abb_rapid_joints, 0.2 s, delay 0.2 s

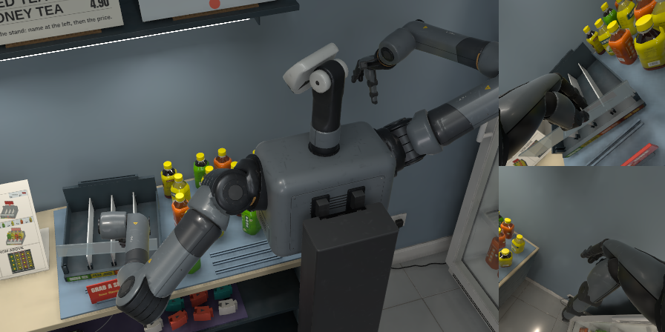R joints 49 130 -42 128 -73 47 -153, 441 -299 497, 0 0 -100, 100 -1 0, 96, tips 17 -13 122, 29 106 123, 6 107 125, -18 107 121. L joints -38 54 6 116 43 -35 2, 385 481 154, 6 10 -99, -99 14 -5, 0, tips 16 -39 123, 24 -53 125, 6 -54 124, -13 -41 58. Torso joints 917. Camera -858 415 1476, 73 -19 -66, -28 -96 -3
T_ROB_R: MoveAbsJ [48.6,130.3,-42.5,128.0,-73.1,47.0,-152.8], vmax, fine, tool0;
T_ROB_R: g_MoveTo 96.0;
T_ROB_R: Set_thumb [16.9,-12.7,121.9];
T_ROB_R: Set_index [29.1,106.0,123.5];
T_ROB_R: Set_middle [5.6,107.0,124.6];
T_ROB_R: Set_ring [-18.0,106.8,121.1];
T_ROB_L: MoveAbsJ [-37.9,53.6,6.2,116.5,43.0,-35.1,1.6], vmax, fine, tool0;
T_ROB_L: g_MoveTo 0.0;
T_ROB_L: Set_thumb [16.2,-39.1,122.9];
T_ROB_L: Set_index [24.1,-53.4,124.6];
T_ROB_L: Set_middle [5.6,-53.9,124.1];
T_ROB_L: Set_ring [-13.4,-41.3,57.8];
Set_torso [916.8];

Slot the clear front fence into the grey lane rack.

T_ROB_R: MoveAbsJ [48.6,130.2,-42.4,128.0,-73.1,47.0,-152.8], vmax, fine, tool0;
T_ROB_R: Set_thumb [16.8,-12.7,121.9];
T_ROB_L: MoveAbsJ [-36.5,53.4,4.4,114.5,42.9,-33.1,-0.2], vmax, fine, tool0;
T_ROB_L: Set_thumb [20.4,-64.6,111.1];
T_ROB_L: Set_index [23.1,-38.7,118.2];
T_ROB_L: Set_middle [5.6,-42.0,117.2];
T_ROB_L: Set_ring [-13.3,-41.7,57.4];
